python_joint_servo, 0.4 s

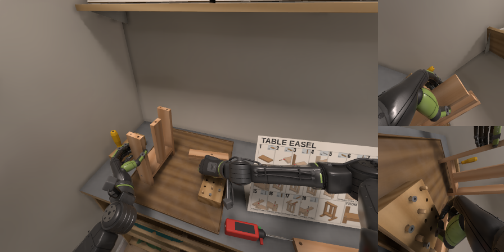R joints 61 58 -91 116 18 -43 16, 490 -201 58, 50 -30 -82, 51 86 -1, 0, tips 17 36 106, 19 55 108, 7 45 63, -10 42 56, -22 42 51. L joints 14 23 -43 119 134 54 -26, 523 80 226, 79 -61 0, -61 -79 -1, 53, tips 15 -12 124, 21 -80 125, 4 -81 125, -12 -81 122, -27 -76 109. Torso joints 449. Base. Head -13 38. Camera 106 -20 631, 77 -17 -61, -22 -98 0
right.servo_j([1.061, 1.005, -1.593, 2.020, 0.313, -0.746, 0.283])
right.gripper.move(0.000)
right.move_thumb(0.017, 0.036, 0.106)
right.move_index(0.019, 0.055, 0.108)
right.move_middle(0.007, 0.045, 0.063)
right.move_ring(-0.010, 0.042, 0.056)
right.move_little(-0.022, 0.042, 0.051)
left.servo_j([0.240, 0.402, -0.744, 2.076, 2.336, 0.950, -0.458])
left.gripper.move(0.053)
left.move_thumb(0.015, -0.012, 0.124)
left.move_index(0.021, -0.080, 0.125)
left.move_middle(0.004, -0.081, 0.125)
left.move_ring(-0.012, -0.081, 0.122)
left.move_little(-0.027, -0.076, 0.109)
torso.move(0.449)
base.move(0.000, 0.000, 0.000)
head.move(-0.222, 0.659)

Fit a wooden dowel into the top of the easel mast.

right.servo_j([1.098, 1.022, -1.586, 2.052, 0.365, -0.768, 0.256])
right.move_thumb(0.018, 0.038, 0.105)
right.move_index(0.019, 0.053, 0.107)
right.move_middle(0.007, 0.044, 0.067)
right.move_ring(-0.010, 0.041, 0.060)
right.move_little(-0.021, 0.041, 0.054)
left.servo_j([0.240, 0.400, -0.744, 2.074, 2.337, 0.949, -0.457])
left.gripper.move(0.039)
left.move_thumb(0.019, -0.065, 0.104)
left.move_index(0.020, -0.049, 0.116)
left.move_middle(0.004, -0.064, 0.121)
left.move_ring(-0.012, -0.074, 0.121)
